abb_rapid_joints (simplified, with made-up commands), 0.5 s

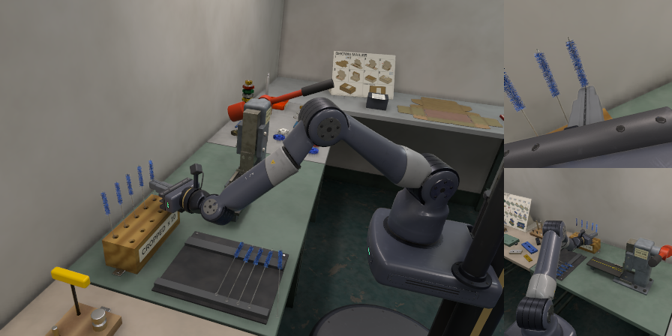R joints -24 68 61 -124 53 140, 792 161 127, 95 -31 -4, -31 -95 1, 1. Torso joints 462. Base. Camera 330 963 660, 20 -87 -46, -96 -26 6
MoveAbsJ [-23.8,68.4,61.0,-123.7,53.3,139.7], v10, fine, tool0;
g_MoveTo 0.7;
Set_torso [461.8];
Set_base [0.0,0.0,0.0];

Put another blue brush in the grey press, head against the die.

MoveAbsJ [-27.1,64.3,65.0,-111.8,53.8,137.6], v100, fine, tool0;
g_MoveTo 17.7;
Set_base [0.0,0.1,0.0];
